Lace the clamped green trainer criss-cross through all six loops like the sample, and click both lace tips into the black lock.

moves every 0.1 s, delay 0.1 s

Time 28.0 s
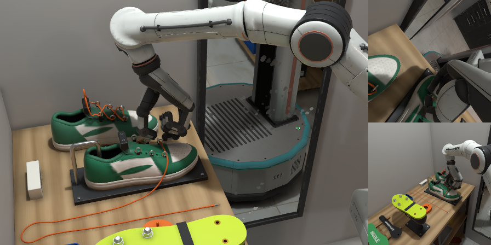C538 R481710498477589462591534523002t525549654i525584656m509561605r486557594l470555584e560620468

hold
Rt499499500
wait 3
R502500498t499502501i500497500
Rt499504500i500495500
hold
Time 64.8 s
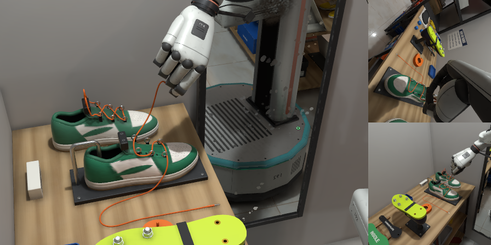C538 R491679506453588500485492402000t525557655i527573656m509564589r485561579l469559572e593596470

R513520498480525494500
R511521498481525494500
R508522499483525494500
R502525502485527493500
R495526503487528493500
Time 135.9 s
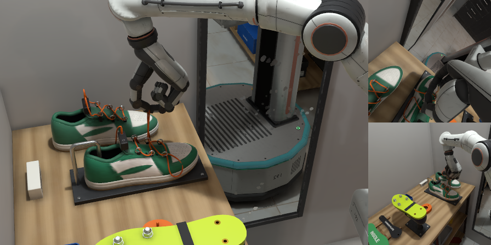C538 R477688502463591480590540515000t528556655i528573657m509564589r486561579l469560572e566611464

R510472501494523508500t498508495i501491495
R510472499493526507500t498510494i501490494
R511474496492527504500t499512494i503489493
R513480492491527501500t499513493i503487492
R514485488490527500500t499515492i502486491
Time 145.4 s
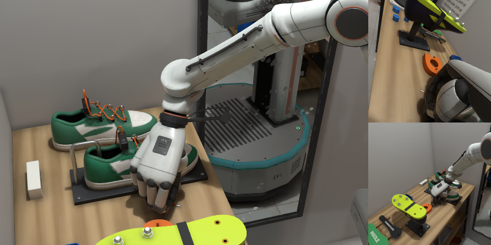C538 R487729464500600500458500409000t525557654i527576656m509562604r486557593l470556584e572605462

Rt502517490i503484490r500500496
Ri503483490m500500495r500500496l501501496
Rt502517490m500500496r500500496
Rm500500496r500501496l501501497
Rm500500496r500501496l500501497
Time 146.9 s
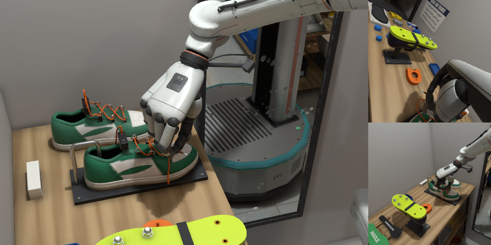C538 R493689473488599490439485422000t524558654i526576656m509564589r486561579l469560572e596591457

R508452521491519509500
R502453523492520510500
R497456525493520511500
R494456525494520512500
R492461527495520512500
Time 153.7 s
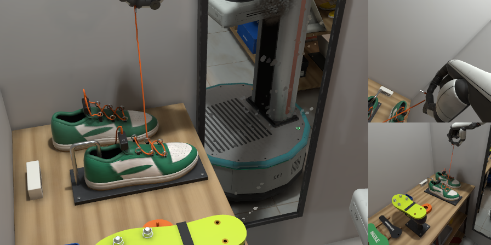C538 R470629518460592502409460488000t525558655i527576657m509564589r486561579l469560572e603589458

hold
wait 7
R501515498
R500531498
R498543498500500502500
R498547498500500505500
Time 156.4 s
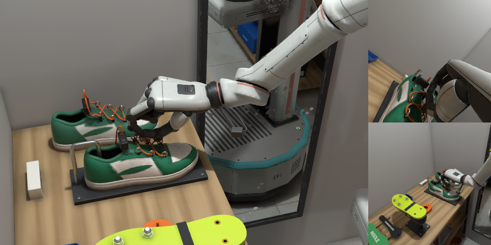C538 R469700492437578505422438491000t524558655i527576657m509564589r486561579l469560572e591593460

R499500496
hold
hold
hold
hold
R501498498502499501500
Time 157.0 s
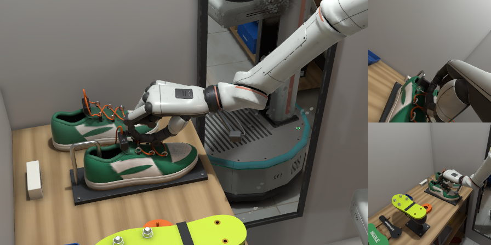C538 R468701491437578504422438491000t524558655i527576657m509564589r486561579l469560572e591593460

R502497496503498501500
R502498495
R502500494499500500500
R502502491497500500500
R502502489495500499500
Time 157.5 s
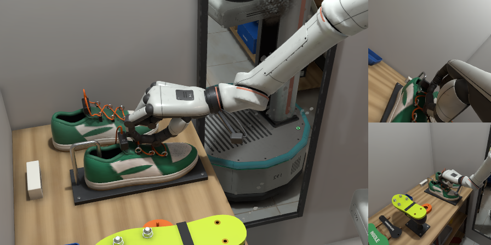C538 R469700489437577505423437489000t524558655i527576657m509564589r486561579l469560572e591593459

R502502492493500499500
R501502496493500499500
R501502499495500499500
hold
R500501499
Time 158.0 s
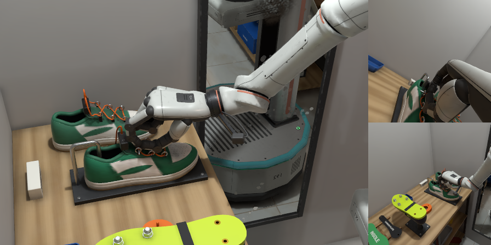C538 R469701486437578497422437495000t524558655i527576657m509564589r486561579l469560572e591593460

hold
Ri504479486
Rt502515490i503486490m500499504r500499502l501499502
Rt501502496i501498496m500499508r500499506l502497508
Rt500492500i499508499m500498508r500495510l501498508
Rt500490500i499509500m500499513r500497511l501497509
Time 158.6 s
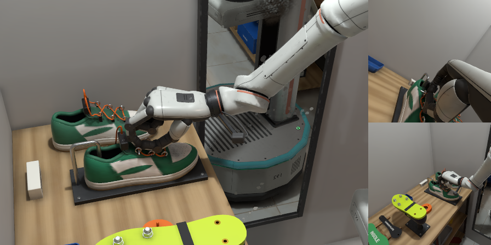C538 R469701486438578497422438495000t524558654i526576656m509562594r486560584l470557577e591593460

Rt500489502i498510502
Rt501491501i499504501r500500503l500498504
Rt501493502r500500502l500500502
R501500499t502494502i500500501
R503494500
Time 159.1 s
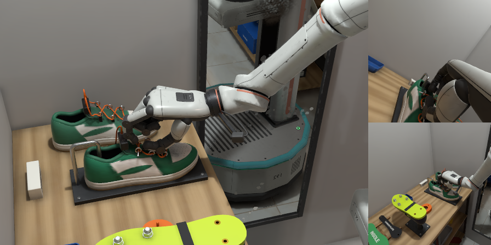C538 R469701486438578497422438495003t523549653i525585656m509561605r486557593l470555584e591593459

R505488500
R504489500t502498501
Rt500503499
R500499501500500501500t499504499
Rt499504499
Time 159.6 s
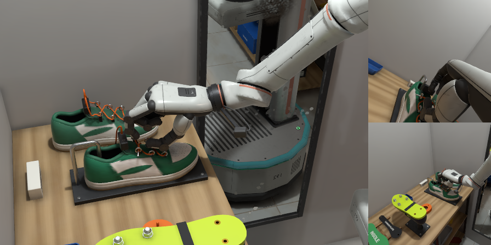C538 R470698486438578497422438495008t525545656i525585657m509561605r486557594l470555585e594592458

R501499500
R501499498501500500500
R502499490507502501500t500501500
R503499483512504502500
R502503481515504502500
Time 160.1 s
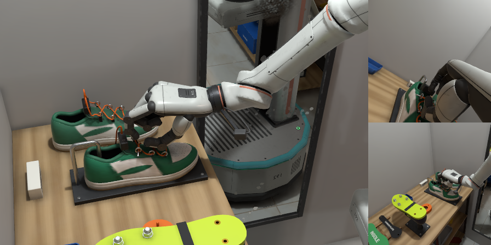C538 R470698484437577503423437492004t525549655i525585657m509561605r486557594l470555585e595591455

R500509486515504502500
R498514493509502501500
R496514499
R497508502
hold
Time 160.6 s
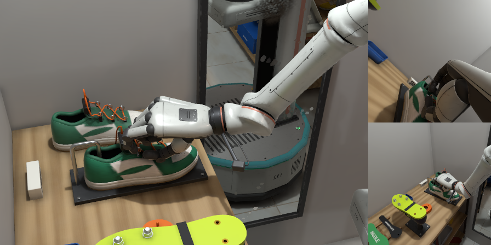C538 R469703480436575519423438485003t525549655i525585657m509561605r486557594l470555585e591592453

R501499500
hold
hold
Rt499500500
hold
R500499501
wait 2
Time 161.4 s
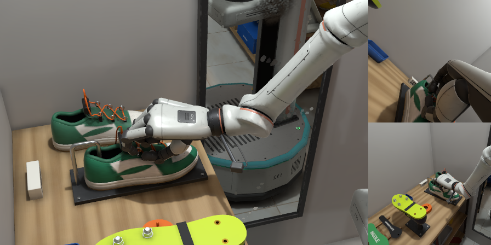C538 R469703480436574519423438485003t524549655i525585657m509561605r486557594l470555585e591592454

hold
Rt500505500i501494499
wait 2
Rt499503500i500495500
Rt499503500
Rt499504500i500495501
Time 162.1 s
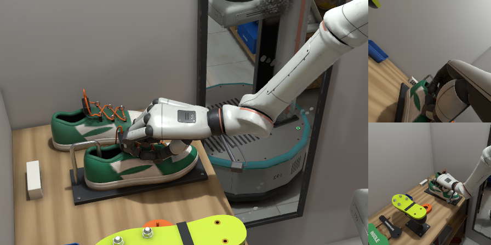C538 R469703480436574519423438485000t525553655i526578657m509561605r486557594l470555585e591592454

Rt499504500i500495500
Rt499505499i501495499
R501499498498498500500t499505499i501495498
R503498494494495499500t499503498i500497498
R504498491491493498500t500505497i501495497m500500497r500501497l501500497
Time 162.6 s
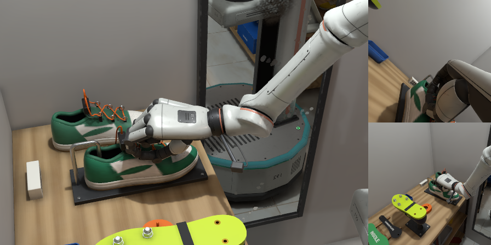C538 R469703479436575516423437485000t524557655i527574657m509561605r486557594l470555585e591592454

R505498490489491498500t501505497i501494497m500500496r500500496l501500496
R510495486491493498500t501506497i501493496m500500495r500500496
R518488479m500500495r500500496l501501496
R525480477499496498500t501507496m500500495r500500496
R529474481501492495500t501508496i501492496m500500496r500500496l501501497
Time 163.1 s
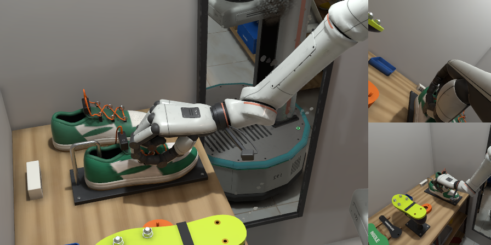C538 R475700470437578498423438485000t524557655i527573657m509562599r486557588l470556580e599589451

R528472488501489492500i502492495m500500496r500501496l500501497
R525473490501487490500t502509495i502491495m500500496l500501497
R521476492502486489500m500501497r499501497
R519479493503486489500t501510494i501490494m500501497r499502498l500501498
R520481493503485489500t501511494r499502498l500501498
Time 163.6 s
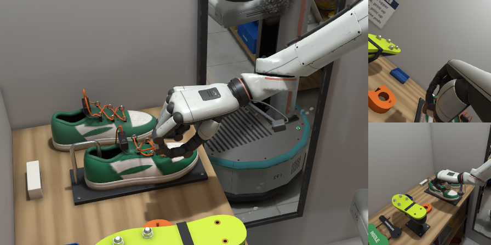C538 R489687462452587488420451466000t525557655i527573657m510562593r486558583l470558575e616585444

R522484494504485489500i503489494m500501498r500502498l500501498
R523489497505485489500
R524494499505486490500t502512493i502489493m500501498r500502498l500501499
R525497500505486490500
R526499501506485490500t502510495i498492495
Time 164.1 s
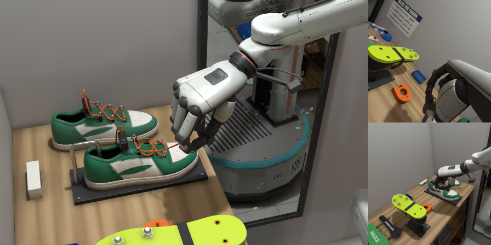C538 R502682459473595486425470442000t524557655i528573657m510564590r486561581l469559573e619584442

R526502502506485490500
R528505502507486490500t503511494i502490494m500500501
R521512501507486490500
R507524501508486491500t503512493i502489493m499500500
R493536502507487492500
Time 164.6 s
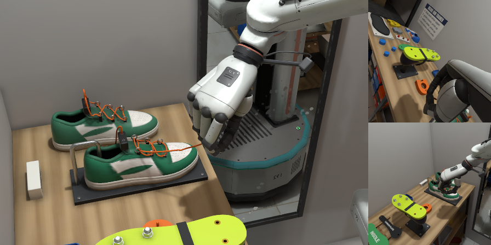C538 R516686460493600494439490421000t523557655i527573657m510564590r486561580l469560573e615585445

R484542502505491494500
R480544502503495497500
R479545502502498500500
R480544503
R483541504
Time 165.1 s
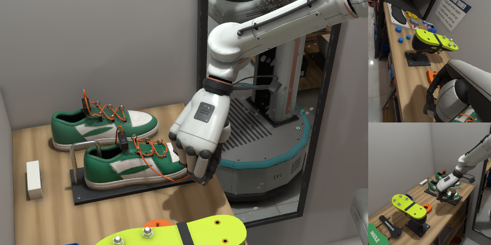C538 R507710462502600500449501414000t523557655i527573657m509564590r486561580l469560573e594591454

R486534505
R489527504
R493517503
R498508501500500501500
Rt504511494i502491494m500500499r499500499l500500499
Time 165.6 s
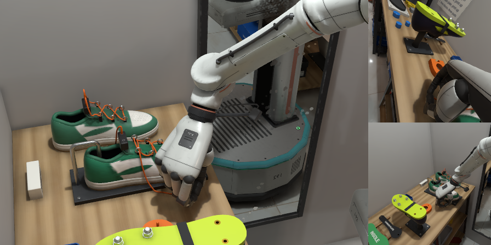C538 R501725464501600500449500414000t523557655i527573657m509564590r486561580l469560573e584597459

Rt503507496i501494496
Rt503506497i501495497
hold
Rl501500500
hold
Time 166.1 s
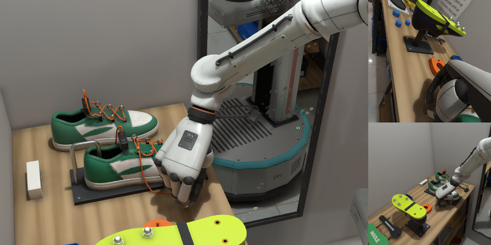C538 R501725464500600500449500414000t524557655i527573657m509564589r485561579l468560572e584596459

R501501499
R501504499
R501506499
R500506500
R500505500t501503498i500497498
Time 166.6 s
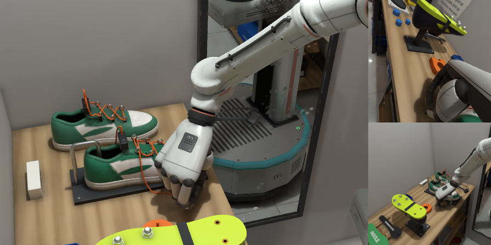C538 R501727464501600500449500414000t524557655i527573657m509564589r485561579l468560572e583597460

R501502500t499500500i500499500l500500501
Rt500499500i500501500l500500501
Rt500498500i500502500l501500500
Rt500497500i499503500l501500500
Rt500497500i499504500
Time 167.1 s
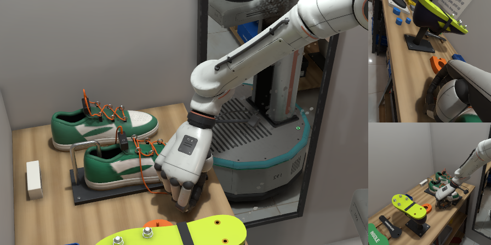C538 R501728464500600500449500414000t524555655i527574657m509564589r485561580l468560572e583598460

Rt500492500i498511500m500498506r501497504l501497503
Rt501495500i499511500m500499506r501496505l500499505
Ri499510499m500498511r500500507l501498506
Rt500500499m500500507r500499505l501499503
R498499501i500500499m500501506l502497505
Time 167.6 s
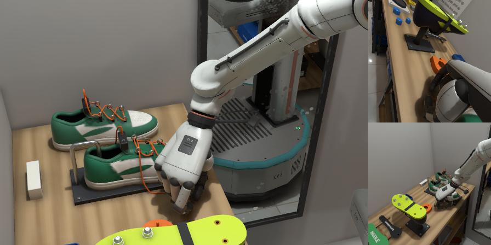C538 R501728464500600500449500414005t525549655i525587656m509562598r486558586l469558578e583598460

R494498503i500497501m500500503r500500503l501498504
R491498505i500496500m500500503r500500503l501499505
R490498506i500497500m500500503r500500503
R493499504i500498500m500500503r500500503
R497499502m500500503r500500503l500500501
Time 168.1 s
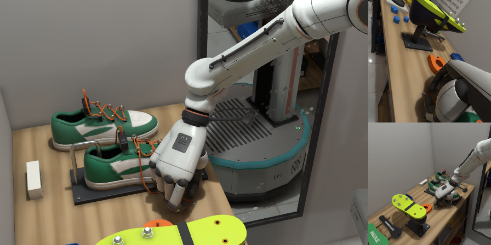C538 R497728466501600500449500414004t524549654i525585657m509562603r486558591l470555583e580599461

hold
hold
hold
hold
hold
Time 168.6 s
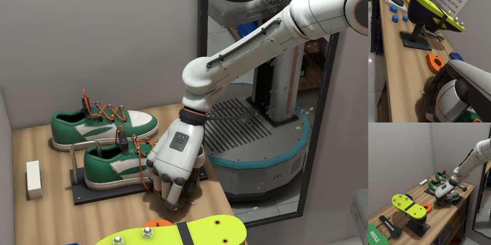C538 R496728466500600500449500414003t524549654i525585657m509562605r486557593l469555584e580600461

hold
hold
R500501500
R499503500t500502501i500497500
Rt500504501i501495500
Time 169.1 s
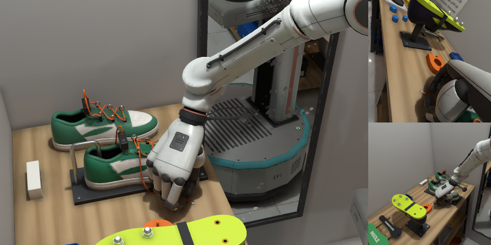C538 R496728466500600500449500414003t524549654i525584657m509562605r486557593l469555584e579600461

R501501500t500504500
Rt500504500i500495501
Rt500504499i500496500
Ri500496501
Rt500504500i500496501
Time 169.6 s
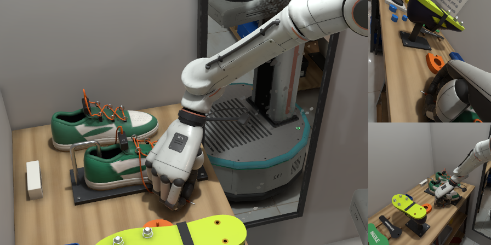C538 R496728466500600500449500414000t524555655i526578656m509562605r486557593l469555584e579600461

Rt500504500
Rt500499500i500500501
Rt501506496i501493496m500500498r500500498l501501499
Rt502514491i503486491m500499495r500500496l501501496
Rt504522488i505479487r500500496
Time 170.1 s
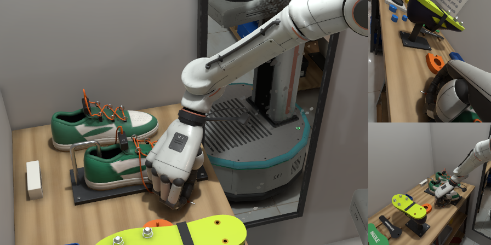C538 R496728466500600500449500414000t524556654i526575656m509562605r486558593l470555584e579600461

Rm500500495r500500496l501501496
R501499500m500500495r500500496l501501496
R501489500r500500496
R502477500m500500496r500501496l500501497
R503463496t504522487i505479486m500500496r500501496l500501497
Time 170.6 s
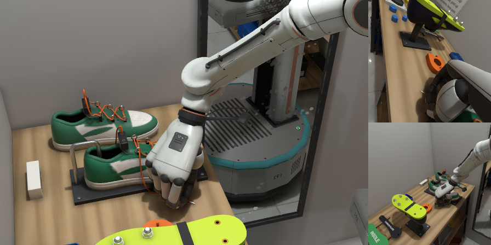C538 R496727466501600500449500414000t524557655i526575657m509561597r486558586l470557578e580599461

R505454492498501501500
R506450490497502502500m500500496r499501496l500501497
R507450490496503502500
R507450489496503502500m500501497r499502498l500501498
R507450490495503502500
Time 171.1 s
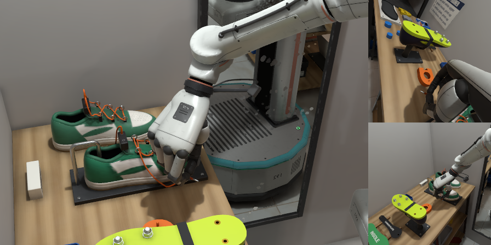C538 R498701462497600496446495416000t524557655i526575657m510561591r486559581l469559573e596590453

R507450490495503502500m500502498r500502499
R507450490495502501500
R507450489496502501500
R506451489
R507451488498500500500
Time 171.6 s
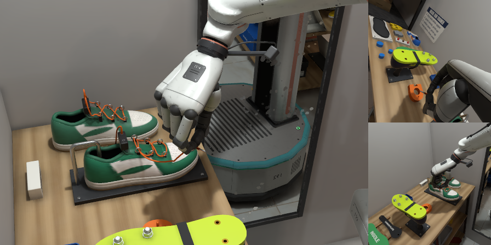C538 R501673455492599490442487419000t524557655i526575657m510564589r486561580l469559573e610586446

R506451489
R505456490
R504463491
R504472494
R503481496
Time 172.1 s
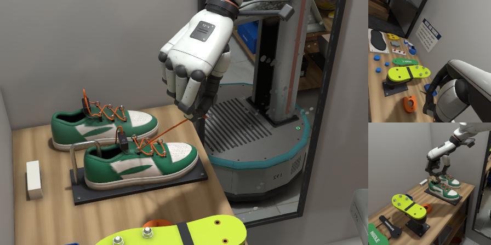C538 R503652450492599489442487419000t524557655i526575657m510564589r486561580l469559573e616585443

R502491498
R501497499
hold
hold
hold
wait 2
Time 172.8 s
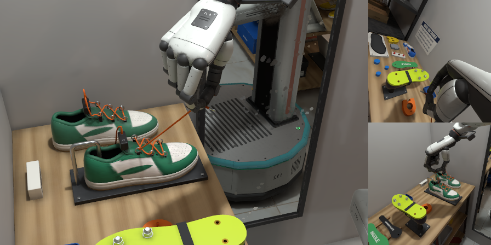C538 R504647449492599489443486419000t524557655i526575657m510564589r486561580l469559573e616584443

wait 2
R491506506
R482514512501500501500
R478519515504501505500
R479518514507502510500
R481516513511501516500
R482516512515501520500
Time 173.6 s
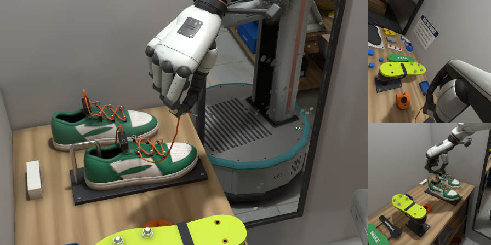C538 R495654455486599494442487419000t524557655i526575657m510564589r486561580l469559573e611585445

R484515511516501522500
R486513510516500522500
R488512510515500522500
R490512510514500521500
R492511509513500519500
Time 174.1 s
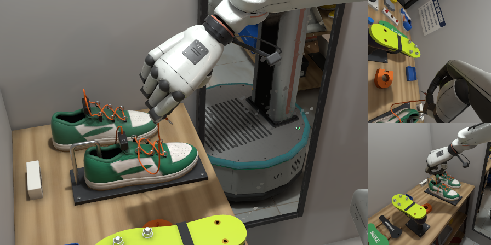C538 R483663463448583522447489416000t524557655i526575657m510564589r486561580l469559573e622584440

R492510508511500517500
R493510508510500516500
R493511509510500515500
R493511509510500515500
R492511509509500515500
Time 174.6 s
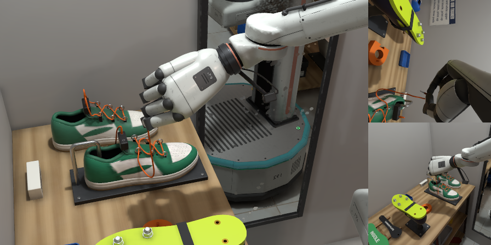C538 R477667469426557536451491414000t524557655i526575657m510564589r486561580l469559573e622584440

R491511510509499516500
R490512511510499518500
R488515514511499519500
R485517517512499521500
R482519519511500520500
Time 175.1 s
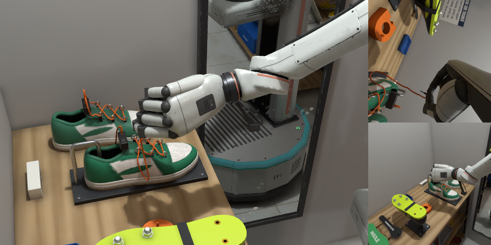C538 R470672475413524543454492411000t524557655i526575657m510564589r486561580l469559573e606586447

R481520520509500516500
R484521515506500510500
R489522507502500505500
R494519501
R499510499
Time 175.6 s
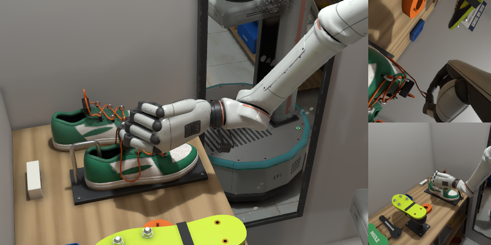C538 R461682483410501544456493411000t524557655i526575657m510564589r486561580l469559573e586595458

hold
R501498499
hold
hold
hold
